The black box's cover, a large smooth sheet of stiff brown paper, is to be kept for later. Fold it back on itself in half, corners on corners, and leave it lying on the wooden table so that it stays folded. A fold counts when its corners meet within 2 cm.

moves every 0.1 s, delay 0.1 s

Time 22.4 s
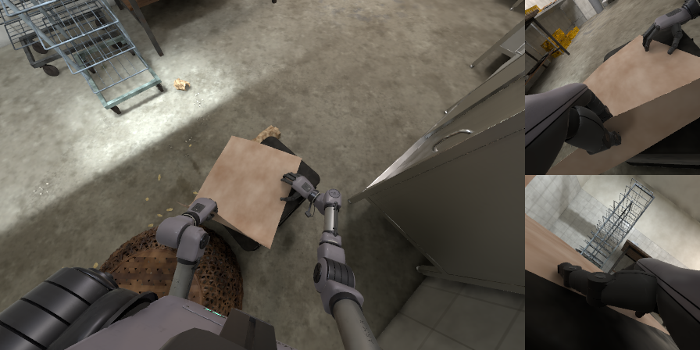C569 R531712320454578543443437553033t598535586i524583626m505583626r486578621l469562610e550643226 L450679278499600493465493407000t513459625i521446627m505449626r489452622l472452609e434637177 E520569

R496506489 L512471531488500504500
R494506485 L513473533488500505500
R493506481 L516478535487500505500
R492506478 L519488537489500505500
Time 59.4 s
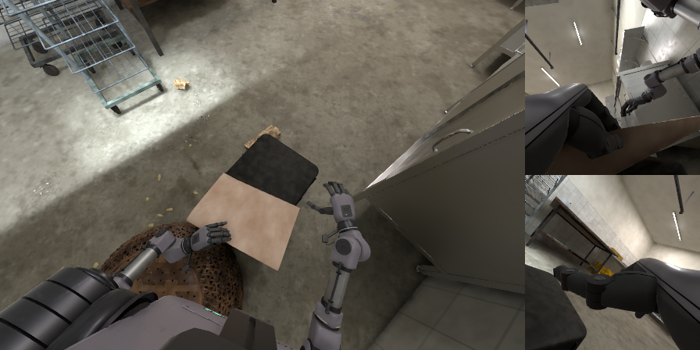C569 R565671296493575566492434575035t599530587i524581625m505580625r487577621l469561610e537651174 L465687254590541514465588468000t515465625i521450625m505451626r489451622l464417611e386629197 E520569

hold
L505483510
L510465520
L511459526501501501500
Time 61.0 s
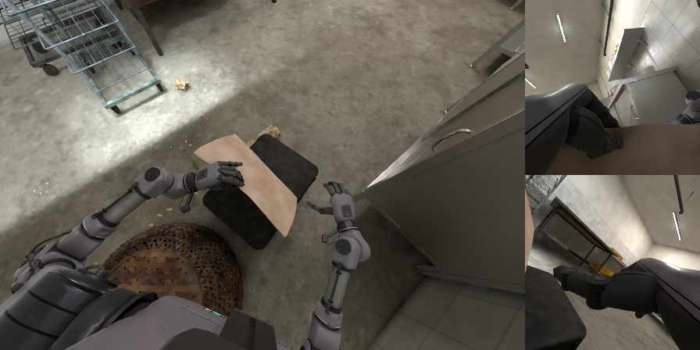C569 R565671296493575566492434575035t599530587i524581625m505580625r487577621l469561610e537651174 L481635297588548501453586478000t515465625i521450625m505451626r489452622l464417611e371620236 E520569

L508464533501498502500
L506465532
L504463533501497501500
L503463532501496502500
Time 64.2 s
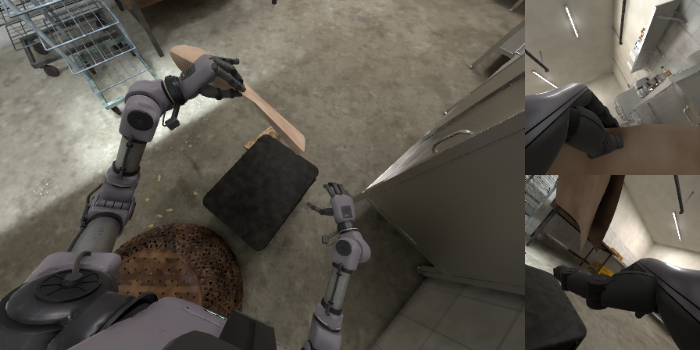C568 R565671296493575566492434575035t599530587i524581625m505580625r487577621l469561610e537651174 L485583341582554520453583471000t515465625i521450625m505451626r489452622l464415610e394624272 E520568

E527419
E537389
E545365
E550349
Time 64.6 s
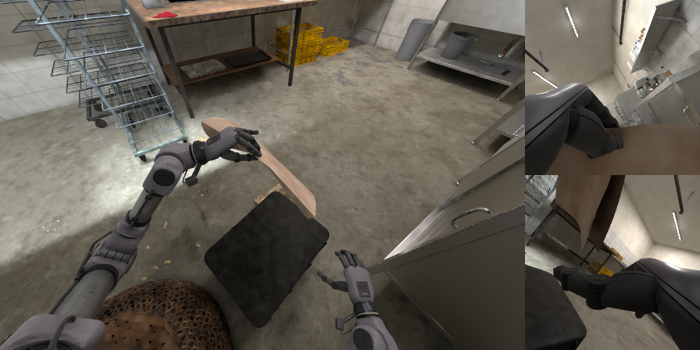C548 R572677282501575566501434575035t599530587i524581625m505580625r487577621l469561610e529658164 L498589336584554511450583477000t515465625i521450625m505451626r489452622l464415610e399631279 E527548

E553341
E553343
E549353
E543372
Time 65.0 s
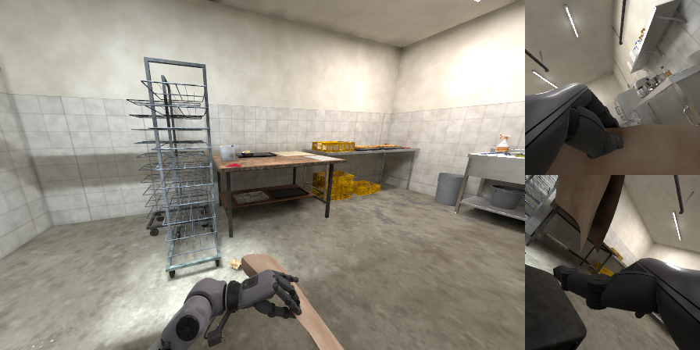C509 R582693261516575564518434573035t599530587i524581625m505580625r487577621l469561610e514673156 L522605331584554491446583489000t515465625i521450625m505451626r489452622l464415610e413646297 E540509

E534398
E523431
hold
hold
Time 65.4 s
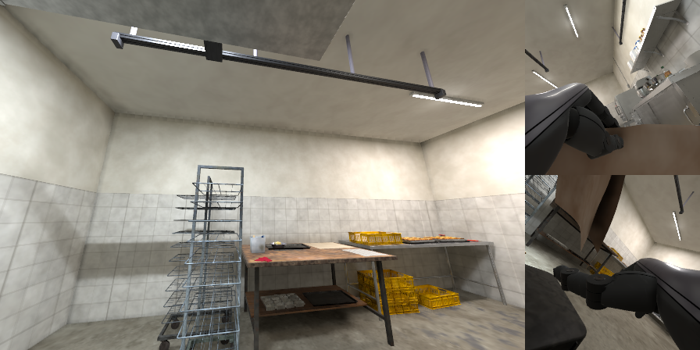C485 R586703252525575561528434570035t599530587i524581625m505580625r487577621l469561610e503683158 L537615330582554479445583497000t515465625i521450625m505451626r489452622l464415610e424656313 E548485

hold
hold
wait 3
B502500501
B508500505
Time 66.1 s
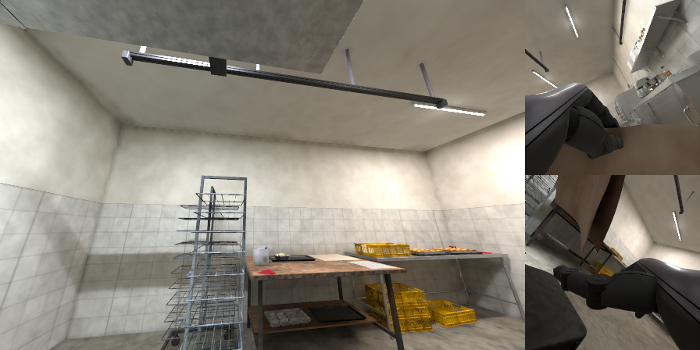C483 R586704252526575561529434569035t599530587i524581625m505580625r487577621l469561610e503684159 L538616330582554478445583498000t515465625i521450625m505451626r489452622l464415610e425657314 E549483

B517500511
B527500516
B537501521
B545501526
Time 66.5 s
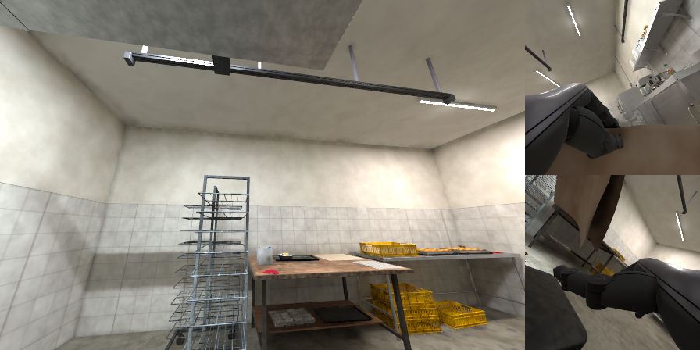C483 R586704251526575561529434569035t599530587i524581625m505580625r487577621l469561610e503684159 L538616330582554478445583497000t515465625i521450625m505451626r489452622l464415610e425657314 E549483

B553501532
B558502535
B563502537
B567502539
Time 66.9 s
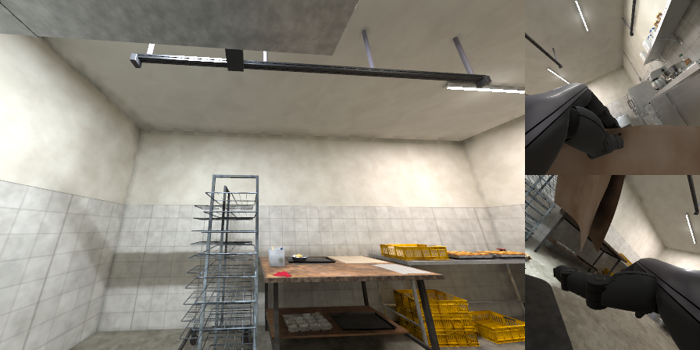C483 R586704252526575561529434569035t599530587i524581625m505580625r487577621l469561610e503684159 L538616330582554478445583498000t515465625i521450625m505451626r489452622l464415610e425657314 E549483

B568503540
B568503541
B568503541
B564502538
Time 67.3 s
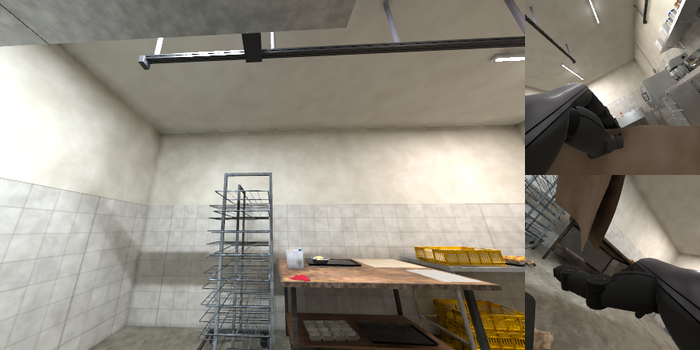C483 R586704252526575561529434569035t599530587i524581625m505580625r487577621l469561610e502684159 L538616330582554478445583498000t515465625i521450625m505451626r489452622l464415610e424657314 E549483

B562502537
B556502534
B549502530
B543501526
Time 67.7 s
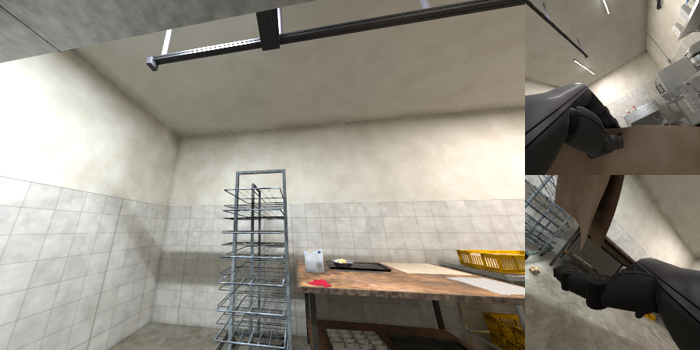C483 R587703252526575561529434569035t599530587i524581625m505580625r487577621l469561610e502684159 L538615330582553478445583498000t515465625i521450625m505451626r489452622l464415610e424657314 E549483

B534501520
B525500515
B515500509
hold
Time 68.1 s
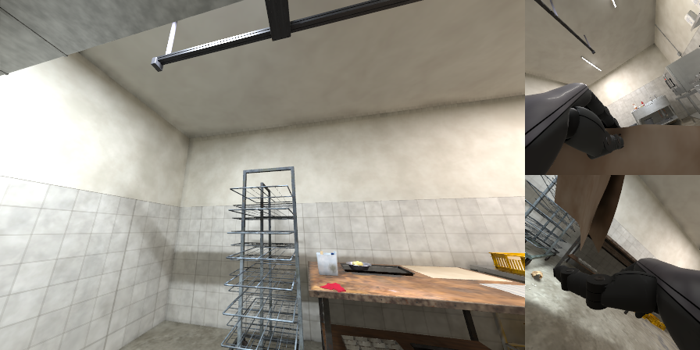C483 R586703252526575561529434569035t599530587i524581625m505580625r487577621l469561610e502684158 L538615330582554478445583498000t515465625i521450625m505451626r489452622l464415610e424657313 E549483

B504496500
B508490499
B515482500
B522475500
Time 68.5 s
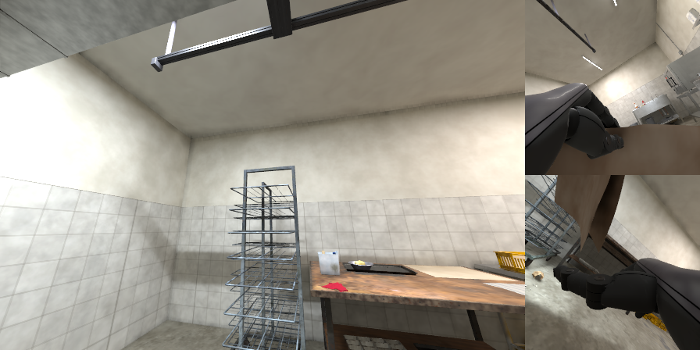C483 R585704252525575561530434569035t599530587i524581625m505580625r487577621l469561610e504684159 L538616330581554478444583498000t515465625i521450625m505451626r489452622l464415610e426657314 E549483

L506499501500500499500 B528469500
B533464500
L501500499 B537460500
B541456500
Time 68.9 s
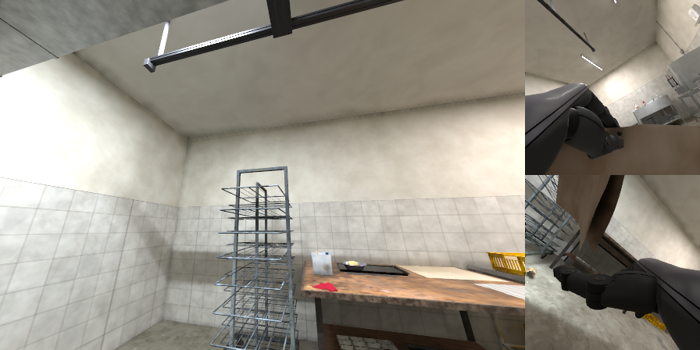C483 R586704252526575561529434569035t599530587i524581625m505580625r487577621l469561610e503684159 L538616330582553478445583498000t515465625i521450625m505451626r489452622l464415610e424657314 E549483

L502499500 B544452500
B545450500
B546449500
B547448500
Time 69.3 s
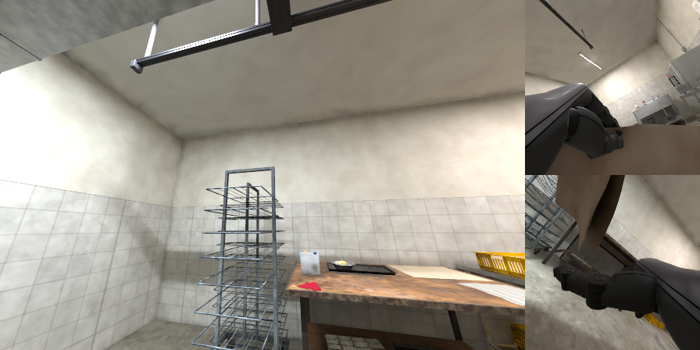C483 R586703252526575561529434569035t599530587i524581625m505580625r487577621l469561610e502684159 L538616330582553478445584498000t515465625i521450625m505451626r489452622l464415610e424657314 E549483

B545450500
B544451500
B543453500
B540456500
